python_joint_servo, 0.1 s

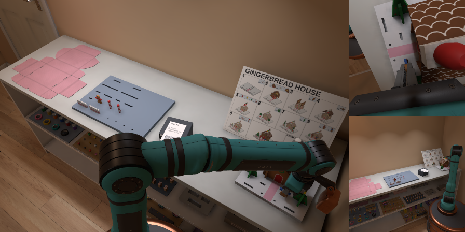R joints 64 1 109 6 75 48, 331 -501 65, 6 13 -99, 91 -41 0, 5. Camera -227 -277 959, 66 21 -72, 25 -97 -5
arm.servo_j([1.119, 0.017, 1.903, 0.113, 1.309, 0.835])
arm.gripper.move(0.005)

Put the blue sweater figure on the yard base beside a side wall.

arm.servo_j([1.119, 0.020, 1.913, 0.114, 1.296, 0.833])
arm.gripper.move(0.000)
